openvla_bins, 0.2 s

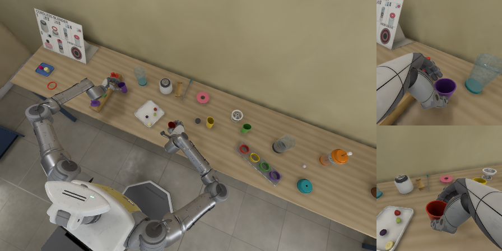R -107 4 1307, -45 -16 88, 74 -62 26, 41, tips 14 22 134, 25 78 135, 6 79 136, -11 74 131. L -512 -299 1460, 59 3 81, 39 86 -32, 51, tips 13 -17 134, 25 -84 135, 6 -85 135, -11 -85 131. Base. Camera 1365, 2 -36 -93

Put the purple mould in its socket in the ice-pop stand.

128 128 128 128 128 128 63 128 128 128 128 128 128 128 128 128 128 128 128 135 129 137 128 128 128 127 128 128 128 128 128 128 128 128 128 128 128 128 128 128 128
